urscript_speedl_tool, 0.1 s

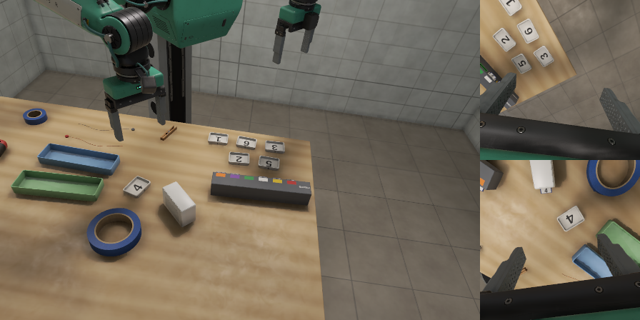R -174 464 603, 4 100 -5, -74 -1 -67, 94. L 176 373 857, 0 100 0, 71 0 70, 110. Camera 1477, 7 67 74, 99 -10 0

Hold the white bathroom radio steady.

speedl(in_tool([0.188, -0.030, 0.123, 0.00, 0.25, 0.17]), a=5) # right
rq_move(51) # right
speedl(in_tool([0.000, -0.001, 0.000, 0.00, 0.00, 0.00]), a=5) # left
rq_move(0) # left
